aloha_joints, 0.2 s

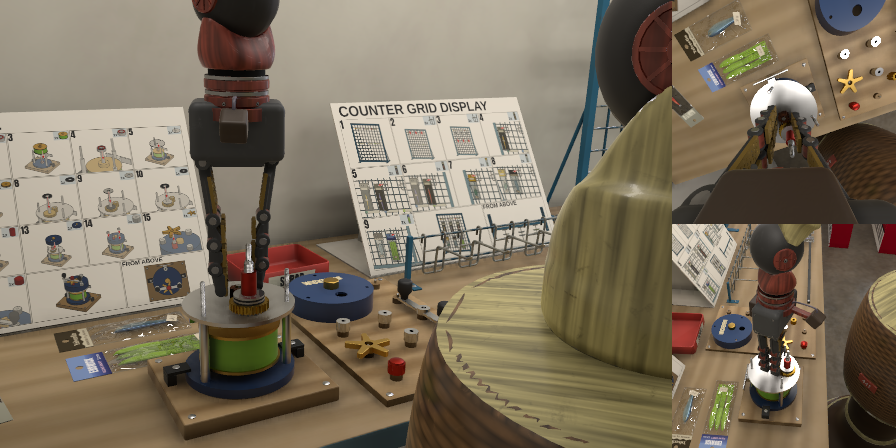R joints 17 1 37 113 1 29 42, 428 -117 135, 1 0 -100, -86 -51 -1, 23. Torso joints 269. Camera 84 472 385, 36 -89 -28, -93 -38 2
[0.290, 0.012, 0.644, 1.977, 0.009, 0.498, 0.740, 0.18, 0.269]

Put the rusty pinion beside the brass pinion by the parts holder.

[0.290, 0.015, 0.644, 1.976, 0.008, 0.499, 0.742, 0.07, 0.269]
